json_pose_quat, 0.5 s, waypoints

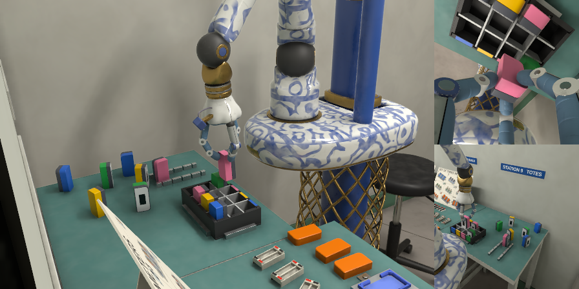R 358 130 145, -8 1 -100, 0 -100 -1, 27, tips 0 -20 145, 20 11 146, -20 11 145. Base. Camera 791 946 553, -41 -83 -38, -89 46 -4
{"arm": {"position": [0.358, 0.130, 0.145], "rotation": [0.003, -0.999, -0.003, 0.042], "gripper": 0.027, "thumb": [0.000, -0.020, 0.145], "index": [0.020, 0.011, 0.146], "middle": [-0.020, 0.011, 0.145]}, "base": [0.000, 0.000, 0.000]}

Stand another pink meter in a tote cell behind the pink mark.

{"arm": {"position": [0.359, 0.133, 0.118], "rotation": [-0.015, -0.999, 0.003, 0.032], "gripper": 0.012, "thumb": [0.000, -0.014, 0.143], "index": [0.002, 0.006, 0.138], "middle": [-0.003, 0.007, 0.138]}}
